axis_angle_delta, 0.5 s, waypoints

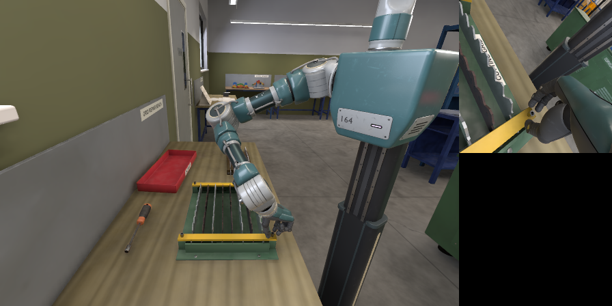R 273 -81 62, 1 -1 -100, -100 -6 0, 20, tips 15 29 124, 24 65 125, 6 65 125, -10 41 66, -22 39 59. Base. Camera 669 304 553, -47 -80 -38, -86 50 2

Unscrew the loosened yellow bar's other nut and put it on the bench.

position: -0.1 -0.1 0.0; rotation: 0.01 -0.01 -1.00 61.8; thumb: 0.0 0.0 0.0; index: 0.0 0.0 0.0; middle: 0.0 0.1 0.1; ring: 0.0 -0.1 0.1; little: 0.1 0.0 -0.1
